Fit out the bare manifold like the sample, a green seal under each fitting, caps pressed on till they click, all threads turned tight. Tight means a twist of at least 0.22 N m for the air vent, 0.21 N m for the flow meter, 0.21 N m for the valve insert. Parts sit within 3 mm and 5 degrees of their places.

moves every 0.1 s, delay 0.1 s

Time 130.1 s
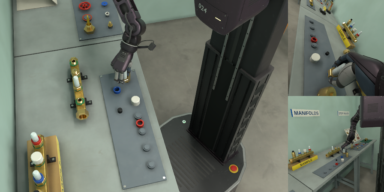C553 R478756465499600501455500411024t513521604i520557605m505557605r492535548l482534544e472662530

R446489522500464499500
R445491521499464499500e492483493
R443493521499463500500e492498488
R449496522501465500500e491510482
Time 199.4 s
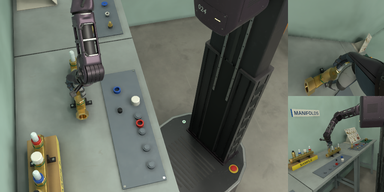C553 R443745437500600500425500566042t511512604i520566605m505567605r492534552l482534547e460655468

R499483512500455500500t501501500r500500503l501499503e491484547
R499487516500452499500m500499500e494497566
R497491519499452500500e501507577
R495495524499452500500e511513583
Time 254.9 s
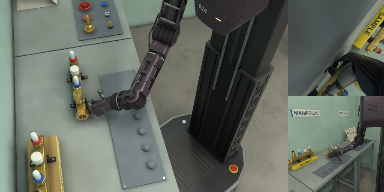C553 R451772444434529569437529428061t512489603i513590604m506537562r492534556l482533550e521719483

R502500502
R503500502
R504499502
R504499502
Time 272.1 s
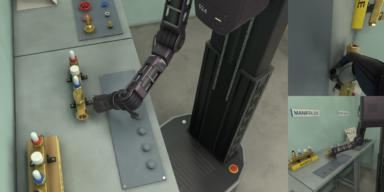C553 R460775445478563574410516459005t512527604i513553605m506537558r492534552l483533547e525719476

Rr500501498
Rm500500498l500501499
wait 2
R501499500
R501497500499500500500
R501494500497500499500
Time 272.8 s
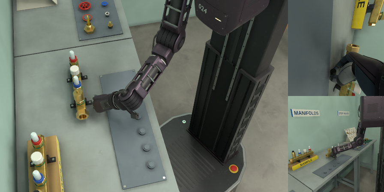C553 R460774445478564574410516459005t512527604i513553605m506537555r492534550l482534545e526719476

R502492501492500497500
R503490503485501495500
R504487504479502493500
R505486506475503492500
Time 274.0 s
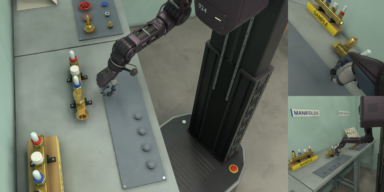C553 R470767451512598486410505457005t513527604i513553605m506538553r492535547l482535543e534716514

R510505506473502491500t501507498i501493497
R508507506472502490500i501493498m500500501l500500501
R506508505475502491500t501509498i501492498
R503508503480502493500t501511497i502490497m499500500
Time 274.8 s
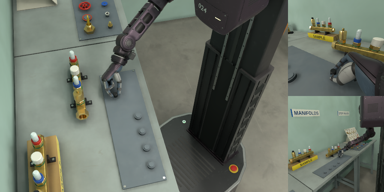C553 R474771453526577441408500460006t513527604i513553605m506538553r492536547l481535543e524707531

hold
Rr500500501
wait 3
R501502498
R500504499
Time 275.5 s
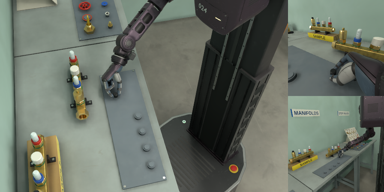C553 R474771453526577441408500460006t513527604i513553605m506538554r492536549l482535544e524707531

R500505499
R500505499
R500504499
R500503499
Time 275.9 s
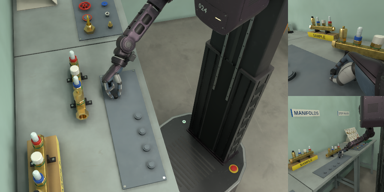C553 R474773453526577441408500460006t513527604i513553605m506538554r492536549l482535544e523707531

hold
Rt499508498i501492498
Rt499510498i501490497r500500499
Rt499511497i501489496m500500499l500500499
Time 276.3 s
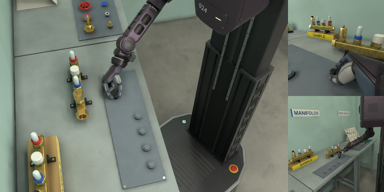C553 R474774453526577441408500460006t514527604i513553605m506538554r492536549l482535544e523707531

R501502499t500513496i502488496
Rt499514495i502486495r500501499
Rt499515495
Rt499511497i502489497
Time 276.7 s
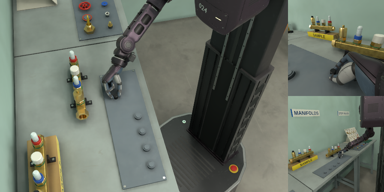C553 R474774453526577441408500460005t514527604i513552605m506538553r492536548l482535543e522707531

Rt500504499i501496499r500499500
R501501498t500499500i500501500
Rt500497500i500503500
Rt500495500i500505500
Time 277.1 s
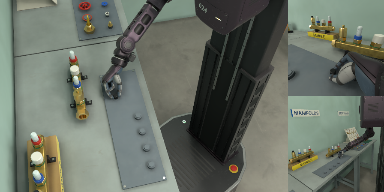C553 R474774453526577441408500460007t514526605i513553605m506538553r492535547l482535543e523707531

Rt499486500i500514500m500499504r500498502l500499503
Rt498484499i499516500m500500505r500499505
Rt497485499i499516500m500500505l500498505
Rt497490499i499511500m500500505r500500503
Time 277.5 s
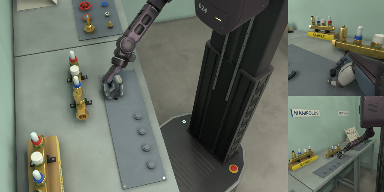C553 R474774453526577441408500460022t514515604i513564605m506537556r492534550l482534545e523707531

R500501499m500499504r500500502l500500502
Rt499503500i500498500m500499503r500500503l501500502
Rt500512500i501488500m499500500r500500501l501500501
Rt500518499i501482499m500500497r500500498l500500498
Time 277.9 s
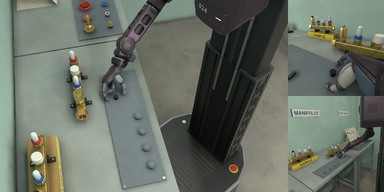C553 R474774453526577441408500460035t513507604i513573605m506536561r492534554l482533549e523707530

Rt500517498i501484498l500500498
Ri500488498m500500497l501500498
Rt499502500i500497500m500500497r500500498l501501498
Rt498485502i498512502m500500504r500500504l500500501
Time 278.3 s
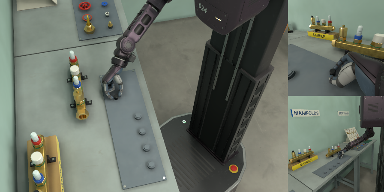C553 R474774453526577441408500460007t514525602i514554604m505537558r492534552l482533547e523707530

Rt498483502i498515502m500500502
R501500499t498483502i498515501m500500505
R501500499502499501500t498489500i499511500m500500502l500500501
R501499498504498503500l500500501
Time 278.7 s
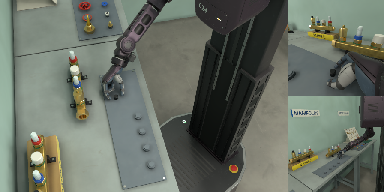C553 R474774453526577441408500460029t513510605i513567606m505536561r492534556l482533548e523707530

R501497498507496505500i500503500l500500502
R501494497509494507500t498499500i500496500
R501491497513491509500t499504500i500494500
R501489497516489510500t500507500
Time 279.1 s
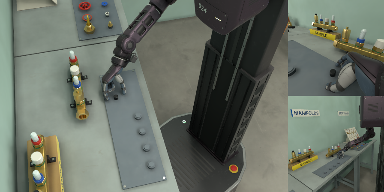C553 R474773453523583449411498455035t512505604i512571605m505536562r492534556l482533550e526709529

R501489497517489511500t501506500
R501489496517489512500t501504500
R501489496517489512500
R501489497517489512500
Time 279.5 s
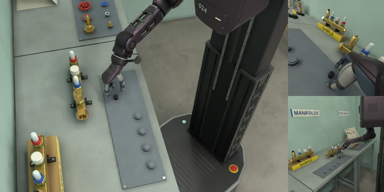C553 R474768453514596477421497439026t512512604i512566605m505536562r492534556l482533550e529711526

R501491497514491510500
R501494497511493508500
R501496498508495505500
R501497498505496503500
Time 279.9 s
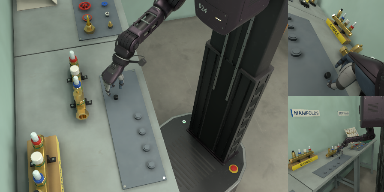C553 R474765452502600497429499429026t512513604i512566605m505536562r492534556l482533550e529712524

hold
hold
hold
Ri501501500m500500501
Rt500495501i502507501m499501510
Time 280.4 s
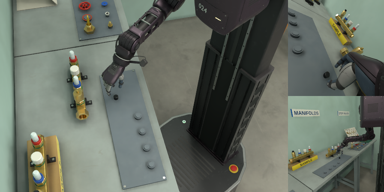C553 R474764452500600500431500428026t512513604i512566605m505536562r492534556l482533550e529712524

Rt500487501i504512501m499511528
Rt500481499i504519499m499537539
Rt501486499i505516498m501548531
Rt500489498i504510498m501535514
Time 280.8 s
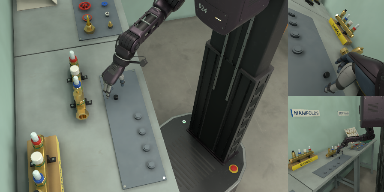C553 R474764452500600500431500428060t512498605i517583606m504558599r492534556l482533550e529712524

Rt500494499m501519501
Rm500510499
hold
hold
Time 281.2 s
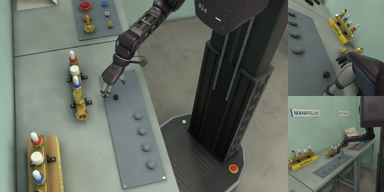C553 R474764452500600500431500428081t512490603i520589604m505589605r492534556l482533550e529712524

R501499499t500511501i500486501m500488500
R501498499
R500497499500501500500t500514500i500488500m500488500
R500496499t500511500i500489500m500488500
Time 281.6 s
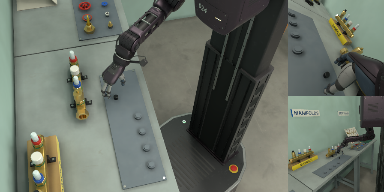C553 R474764452500600500431500428062t513502604i520575605m505577605r492534556l482533550e529712524

R500495499500502500500t500513500i500488500m500488500
R501495499500502500500t500513500i500489500m500488500
R501495499500503500500t500505500i500499500m500499500r500500499
R501496498500504501500t501509499i500498499m500497499r500500498l500500499
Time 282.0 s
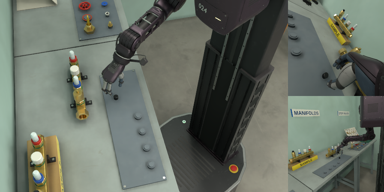C553 R474761452500600499428500430036t513515605i520563606m505564605r492534556l482533550e530712523

R500498498500505501500t500499500i500498500m500499500r499500500l500499500
R500500498500505500500t500504499i500495499m500495499r499500500l500500499
R500501498501505500500t499500500i500498500m500497500r500500501l500500501
R500503498501505500500t500504500i500499500m500499500l501500500
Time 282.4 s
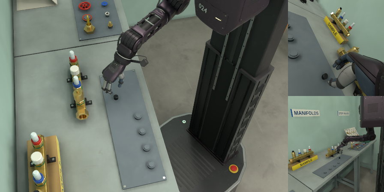C553 R474761452499600500424499435030t513518604i520560605m505561605r491534555l482533550e533714520

R500504498500504500500t500498501i500501501m500501501
R500505499500503500500t500504500i500498500m500498500r500500499l500500499
R501505499500502500500t500499500i501500500m500499500r499500500l499500500
R501504499500502500500i500501500r499500500l500500501
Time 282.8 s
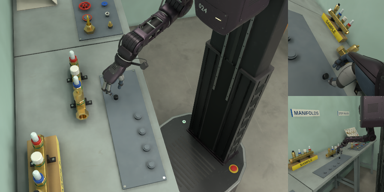C553 R474763452500600500421500439028t513520604i520560605m505561605r492534555l482533550e535715519

R500503499i500501500r500500501l500500501
R500503499
hold
hold
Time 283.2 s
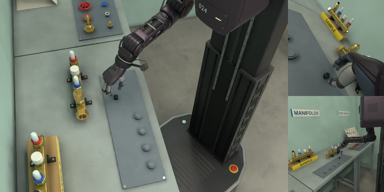C553 R474764452500600500420499440030t513518604i520561605m505561605r492534556l482533551e535715518

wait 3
R501504498
R501509498
R501514498
R500516499
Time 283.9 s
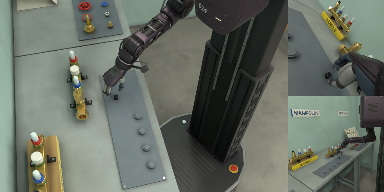C553 R475768451500600500420500440030t513518604i520561605m505561605r492534556l482533551e536715517

R500514499
R500511499
R500507499
R500504500
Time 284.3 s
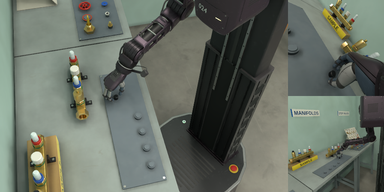C553 R474772451500600500420500440030t513518604i520561605m505561605r492534556l482533551e536716516

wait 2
R501500499
hold
Rt500505500i500495500m500496500
hold
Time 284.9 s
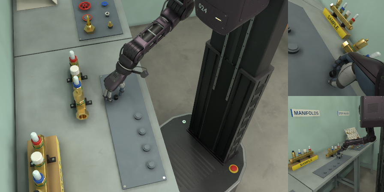C553 R475773451500600500420499440029t513519604i520560605m505561605r492534556l482533551e536716515

Ri500495500m500496500
Rt500504500i500495500m500496500
Ri500495500m500496500
Rt500503500i500495500m500496500
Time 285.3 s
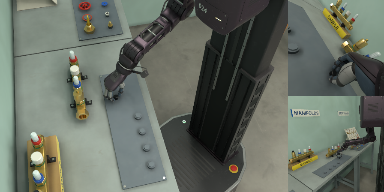C553 R475773451500600500420499440017t513524604i520553605m505555605r492534556l482533551e536716515

Rt500504500i500495500m500496500
Rt500502500i500495500m500496500
Rt500499500i499500500m500495500
Rt500505499i499497499m500499499r500500499l501500499
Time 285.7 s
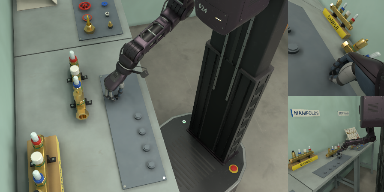C553 R475773451500600500420499440013t512525605i521550606m505551605r492534556l482533551e536716515

Rt501512497i499495498m500498498r500500498l501500498
Rt501516495i499493498m500497498r500500497
Rt501511496i499494498l501500498
Rt501511497i499493498m500495498r500500498l501500498
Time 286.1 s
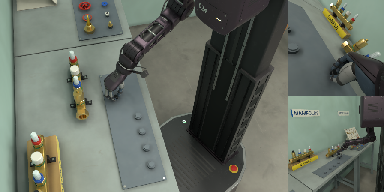C553 R475773451500600500420499440011t512527604i520550606m505551605r492534553l483533548e536716515

Rm500494498r500500498
Rt502511497r500500498l500500498
Rr500500498l500500498
Rt502513496r500500498l500500498
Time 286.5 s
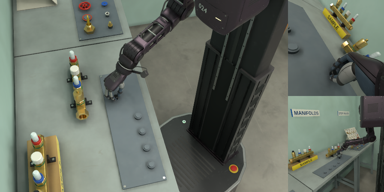C553 R475773451500600500420499440010t513527604i521549606m505551605r492534551l483533546e536716515

R499497499r500500498l500500498
R498492498r500500498
R493485496i498492497r500501498l500501499
R488480494t502514496m500494497l500501499
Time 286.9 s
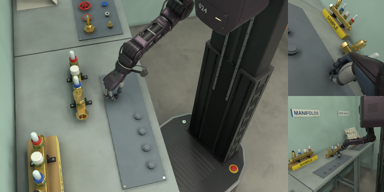C553 R474771451500600500420499440010t513527604i521549606m505551605r492533549l482533544e536716516

R482473491
R477467488
R472463486t502515495r500501499l500501499
R468461484
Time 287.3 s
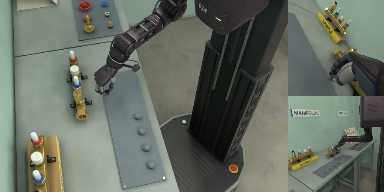C553 R465759447499600500420499440010t513527605i521549606m506550605r492534548l482534543e528716514

R467462484t502516495
R467463483i498492497r499501499
R469470485
R473476487
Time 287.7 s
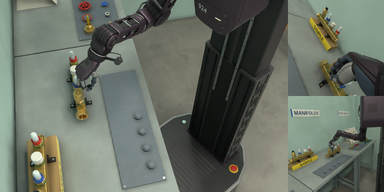C553 R451743441500600500420500440010t513527605i521549606m506551605r492536547l482535543e513716507

R480486490
R486495492
R493501496
R498503498
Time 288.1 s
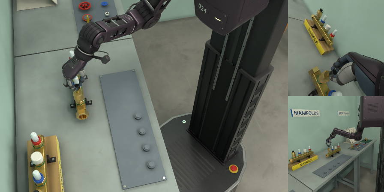C553 R443738437500600500420500440010t513527605i520549606m506551605r491536547l482535543e504713501

hold
hold
hold
R502503500
R502506500500501500500
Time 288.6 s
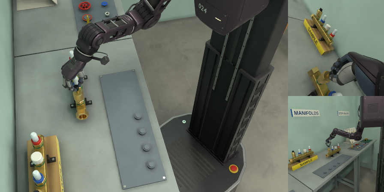C553 R443739437500600500420500440010t513527605i520549606m506551605r491536547l482535543e503713500

R502506500500504500500
R502505500500508500500
R501503499500513500500
R501503499500517500500
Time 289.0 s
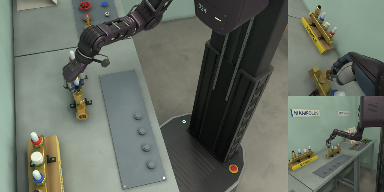C553 R443742437500600500417500445010t513527605i520549606m506551605r491536547l482535543e506714499

R501503499500519500500
R501503499501519500500
R500504499501517500500
R501505500500514500500
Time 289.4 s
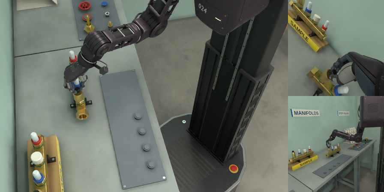C553 R443743437500600500404500471010t513527604i521549606m506551605r491536547l482535543e511717490

R501503500500509500500
hold
hold
Rt502511496i498493497m499495498
